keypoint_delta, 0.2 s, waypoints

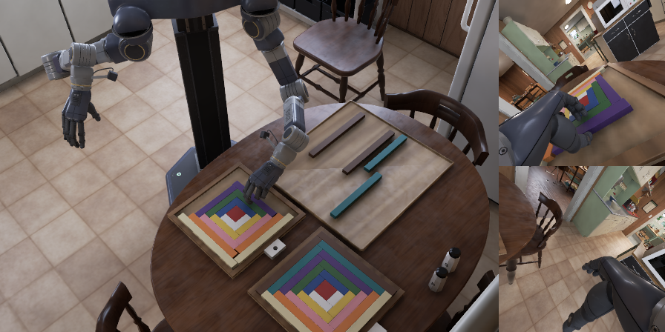R -556 1170 1152, 0 100 0, -28 0 -96, 96, tips 15 -12 123, 21 106 124, 4 106 125, -13 107 122, -28 104 102. L -53 1402 1051, -26 94 -23, 67 35 65, 29, tips 15 -24 124, 24 -68 126, 6 -68 125, -10 -40 65, -21 -39 58. Base. Camera 1434, -4 76 65, 100 5 0

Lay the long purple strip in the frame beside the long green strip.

R500500500 L502495501500500500500500500t500500500i500499500m500499500r500500500l501500501 B500500500
